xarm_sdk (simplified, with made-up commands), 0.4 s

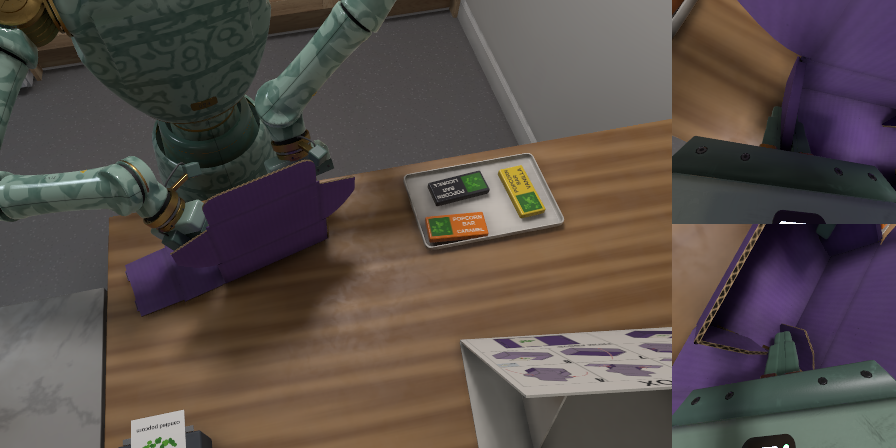R 560 -68 41, 36 48 -80, 48 64 60, 0. L 537 109 27, 53 3 -85, 4 -100 -1, 9. Base. Camera 1046 -54 876, -47 19 -86, 40 92 -2
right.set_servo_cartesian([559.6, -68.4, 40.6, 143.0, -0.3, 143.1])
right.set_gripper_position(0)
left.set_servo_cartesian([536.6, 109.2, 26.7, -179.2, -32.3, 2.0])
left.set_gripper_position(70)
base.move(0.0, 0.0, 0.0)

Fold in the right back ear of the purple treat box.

right.set_servo_cartesian([567.9, -59.8, 43.8, 144.8, -0.4, 136.9])
right.set_gripper_position(2)
left.set_servo_cartesian([537.2, 108.8, 24.1, -178.8, -32.7, 1.6])
left.set_gripper_position(0)
base.move(0.0, 0.1, 0.0)
